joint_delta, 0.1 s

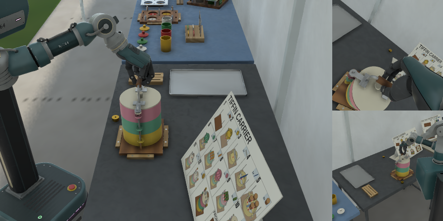R joints 75 18 -69 82 56 -73 31, 636 70 242, -4 -1 -100, 87 49 -4, 14, tips 15 32 124, 24 61 126, 6 61 125, -10 43 56, -22 42 51. Torso joints 773. Base. Camera 1269 -787 867, -43 69 -58, 85 52 -1

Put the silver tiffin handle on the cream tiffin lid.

R500500500500500500500503t500497500i500502500m500502500r500499500l501499501 B500500500
